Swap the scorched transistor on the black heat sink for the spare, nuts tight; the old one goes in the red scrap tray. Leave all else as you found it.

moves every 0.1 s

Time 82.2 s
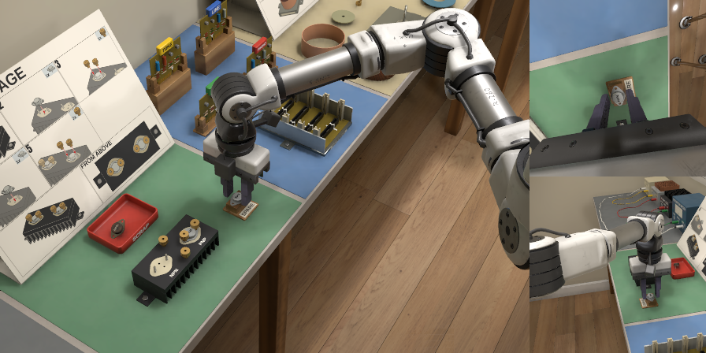C545 R490740474500600500583500445030e577667492

hold
hold
hold
hold
R500498500
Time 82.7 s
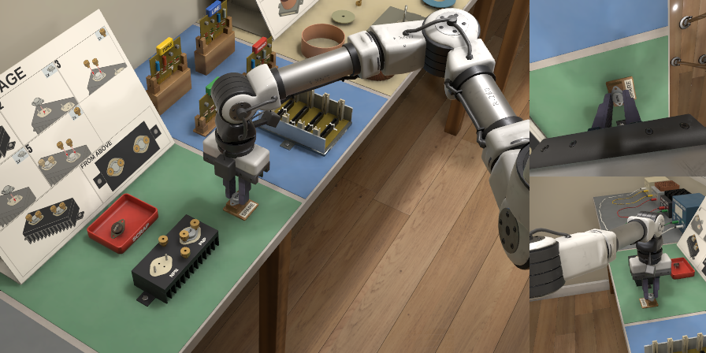C545 R490740474500600500583500445019e577667492

R500493500
R500486500
R500482499
R499479498
R494476491
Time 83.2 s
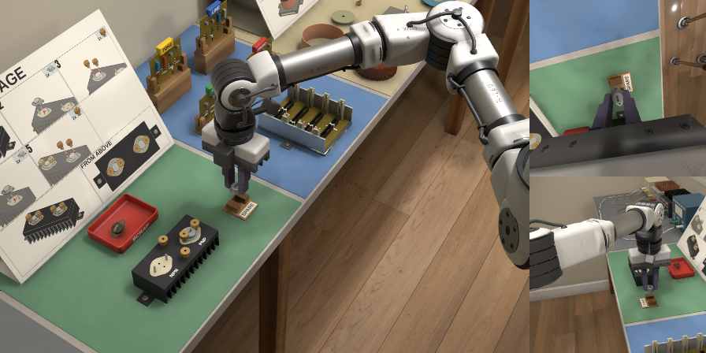C545 R489732473499600500583500444019e577663491

R488476484
R480484473500499500500
R475493465
R472499460
R472500460
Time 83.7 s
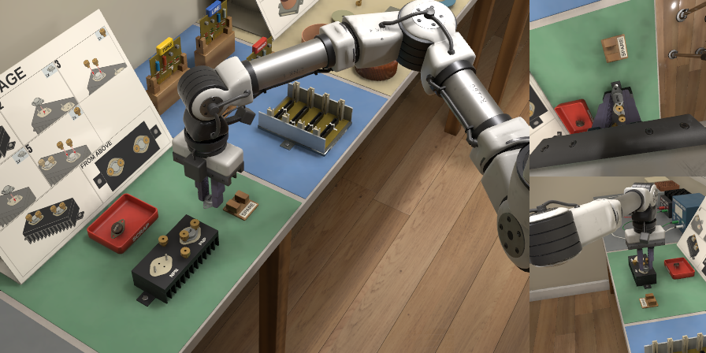C545 R477726457500600500584500445019e564660487

R472500461
R473500461
R473500461
R474501464
R478503469
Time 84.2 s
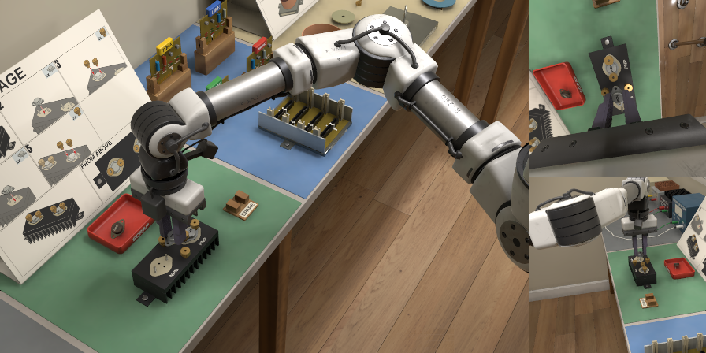C545 R463726437500600500584500445019e545660477

R483506476
R489509485
R494510492
R498507497
hold
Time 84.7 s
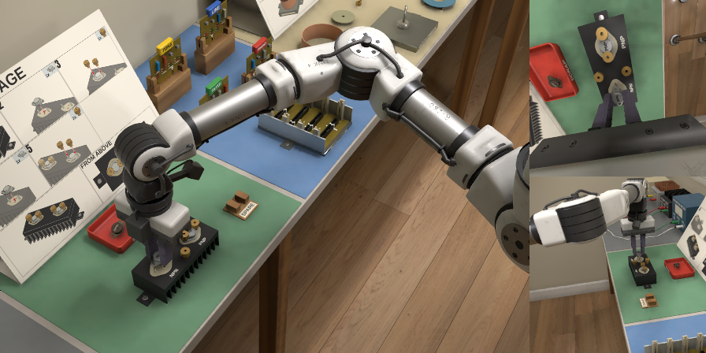C545 R459730432500600500584500445019e539663472

R500500500
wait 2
R500502500
R500504501
R500505501
R500505500
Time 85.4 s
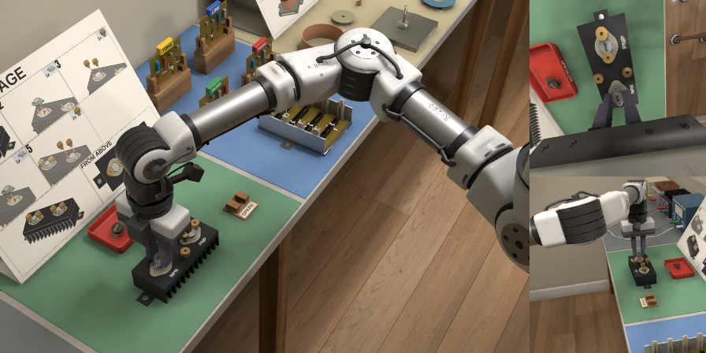C545 R459732432500600500584500445019e539664473

R500507500
R500508500
R500508500
R500507500
R500505500
